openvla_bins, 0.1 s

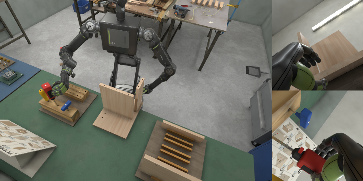R -512 9 933, -72 60 -35, 69 65 -31, 38, tips 7 17 124, 20 70 126, 3 69 125, -13 68 121, -27 66 109. L 1 42 1228, -54 64 -55, -4 64 77, 42, tips 15 -18 124, 21 -75 125, 4 -75 125, -13 -76 121, -28 -78 110. Base. Camera 1778, 6 -64 -77

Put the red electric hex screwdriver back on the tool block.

128 126 125 129 129 127 60 128 128 128 128 128 128 128 128 128 128 128 128 128 128 128 128 128 128 128 128 128 110 128 128 128 128 128 128 128 128 128 128 128 128 128 128 128 128 128 128
